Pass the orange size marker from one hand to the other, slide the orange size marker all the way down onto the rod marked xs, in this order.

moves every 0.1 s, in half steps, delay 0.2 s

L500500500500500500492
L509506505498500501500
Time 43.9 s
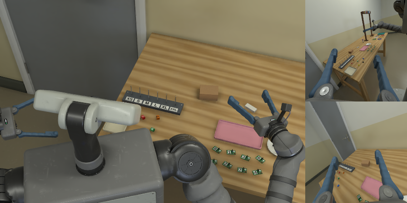C548 R575771497464507593592517534124e565796365 L411768476595507531526541412124e330793380

L522516516496500505484
L542528528493500511500
L558540539490500513490
L572548548488500517500
L581554556486498518491
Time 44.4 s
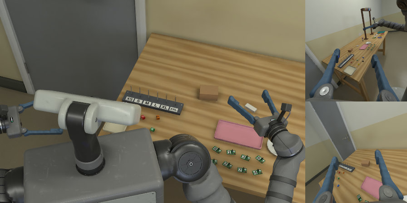C548 R575771497464507593592517534124e565796365 L416771479595511530524539411103e331793384

L588556561484498522500
L591556561484498522492e540506601
L591554561484498522500
L591554561483498521492
L592554563484498522500
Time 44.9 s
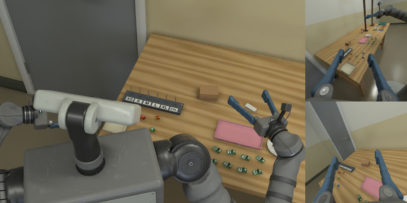C548 R575771497464507593592517534124e565796365 L435783492592528528519532407083e336794403

L592554563484498522491
L592554563484498522500
L589556562484498522492
L591556561484498522500e583484590
L591556561484498522492e589480585
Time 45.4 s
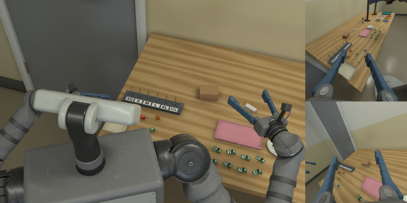C548 R575771497464507593592517534124e565796365 L455795506586545524515523404061e349793426

L591558561484498522500e594476582
L589560560484498522491
L588562558486498521500
L587564556486498521497
L585570553486498521500
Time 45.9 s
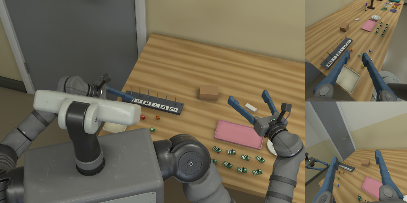C548 R575771497464507593592517534124e565796365 L475808519577561517512513402041e368788445

L582574550484498522500
L572576540486498521500
L560572532489498519500
L543562520491498515500
L527548509493498511500
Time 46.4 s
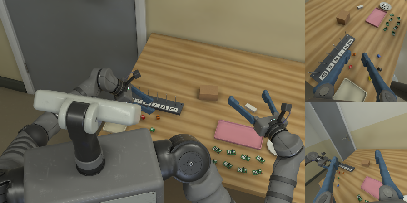C548 R575771497464507593592517534124e565796365 L492823530567574509511503401038e394779458

L515528503
L506514501
hold
hold
hold
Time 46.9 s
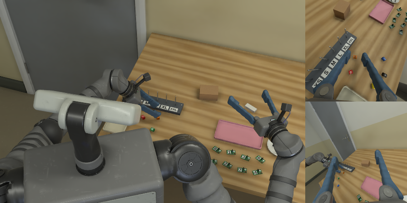C548 R575771497464507593592517534124e565796365 L497831532563578507511500401038e407774460

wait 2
L508520501500500500495
L517540502500500500490
L521550501
L517546502500500500488
L512532503
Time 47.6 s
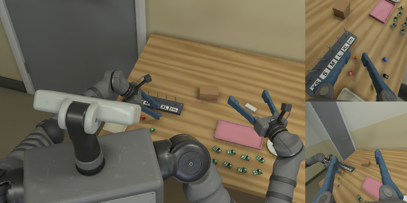C548 R575771497464507593592517534124e565796365 L499834532563578507511500401038e410775460

L508522501
hold
hold
hold
L500500500500500500484
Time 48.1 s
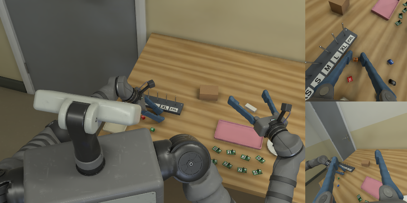C548 R575771497464507593592517534124e565796365 L501842532563578507511500401026e416774459

hold
hold
hold
hold
hold
hold
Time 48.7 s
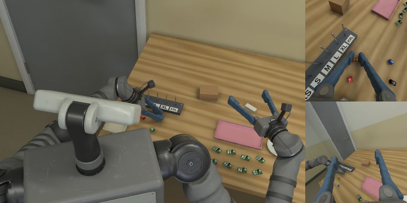C548 R575771497464507593592517534124e565796365 L501842532563578507511500401014e416774459

hold
R484508505497498500490 L500486500497498500500
R465518510492494499480 L498472501494494499500
R441532518486490498500 L497464502488486497500
R425542521482486496471 L496464501479478493500
R408550526479484496500 L494466499474472490500e482508499
R400556525476482496482 L493466501470470488500e480512498
R394558524476480496500 L490466500469468489500
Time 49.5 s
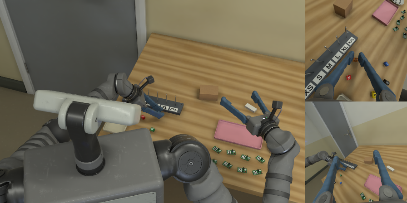C548 R566776499459514590591519538103e568794365 L501836533563577506518493402014e414774460

R396558523475480497490 L487466503469468489500
R395558521475480497500 L484466502469466489500
R396558523475482497490 L482466504467466487500
R396558523475482494500 L480468503467466487500
R394558524475482494490 L477470503469468489500
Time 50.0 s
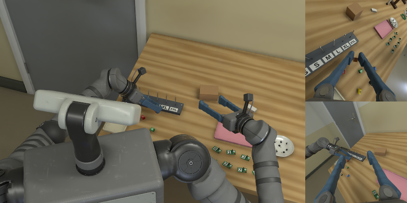C548 R543789505448530580585524547076e577790372 L499828533569573505540469414014e409776459

R396558525475480494500 L477472503469468489500
R396558525475480497490e528498605 L475472504469468489500
R398556529475480497500e520502614 L474474502469466489500
R399554530475482497492 L472474504469466489500
R400552535475482494500 L475474504469468489500
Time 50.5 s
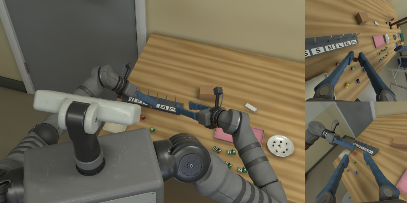C548 R520802510439546564579531553046e586788391 L494822534573568506556446437014e402779458

R404550539475482494500 L475472504470468488500
R414542542478484494500 L480474503471472489500e485518487
R428532541482486496500 L482478504475474491500
R447522533486490498500 L490482503482482494500
R466512524492492499500 L494486502489488496500
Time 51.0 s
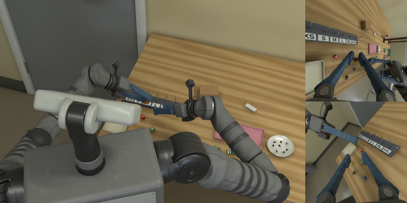C548 R498813518433558546572539557038e585789419 L488816534577563510563429467014e396782456

R481506512
L499498498
hold
hold
hold
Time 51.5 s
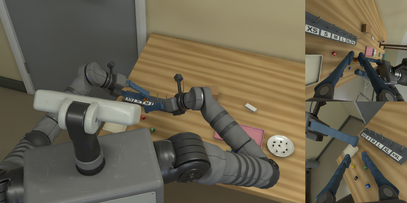C548 R490816523431562538569542559038e581790430 L486813535578562512563425479014e395784455

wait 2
R491496515500500500495
R481494528500500500490
R477492536
R479494532499500498493
R484494522 L500500500499498498500
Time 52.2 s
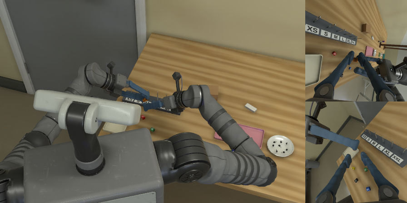C548 R488816526431562538569542559028e580791432 L486813535578562512563425479014e395784455

R488496514
hold
hold
R501500502
R501500502500500500484
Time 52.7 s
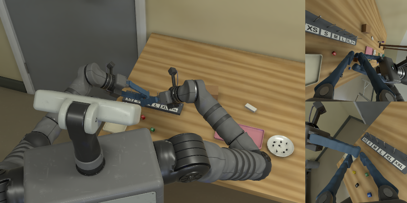C548 R485815530431562537570542558026e577791438 L486813535578561512562425480014e395784455

hold
hold
hold
hold
hold
hold
